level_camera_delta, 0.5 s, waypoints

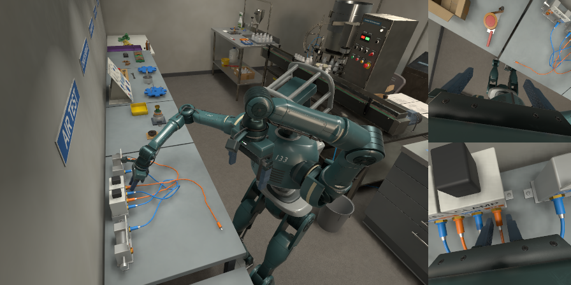R -368 901 874, -44 89 -15, -34 -1 94, 28. L 110 451 503, 0 100 0, -59 0 81, 110. Base. Camera 952, 3 58 82, 100 -5 0

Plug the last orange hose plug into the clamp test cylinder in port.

R514471499500485500500 L500500500 B500500500
